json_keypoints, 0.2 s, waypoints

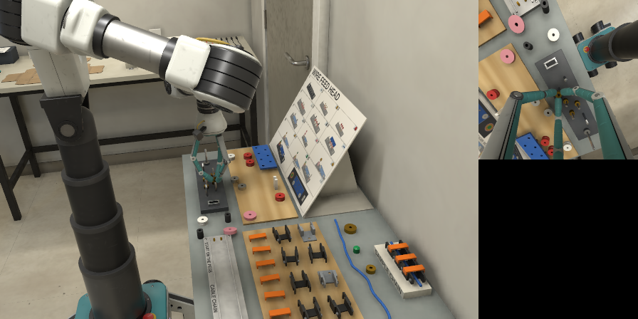R 342 -13 60, 0 0 -100, -54 84 0, 9, tips 0 -10 199, 10 6 199, -9 6 199. Camera 278 -1098 715, 11 87 -49, 99 -15 -5
{"arm": {"points": [342.2, -12.6, 179.7, 350.0, -25.2, 59.7, 334.6, -1.0, 59.6], "thumb": [0.0, -9.9, 198.9], "index": [9.8, 5.8, 198.7], "middle": [-9.3, 5.5, 198.6]}}

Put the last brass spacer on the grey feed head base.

{"arm": {"points": [340.4, -12.3, 178.9, 345.3, -21.4, 58.9, 334.6, -4.5, 58.9], "thumb": [0.0, -0.6, 195.7], "index": [-2.8, -1.8, 193.5], "middle": [2.3, -1.8, 193.6]}}
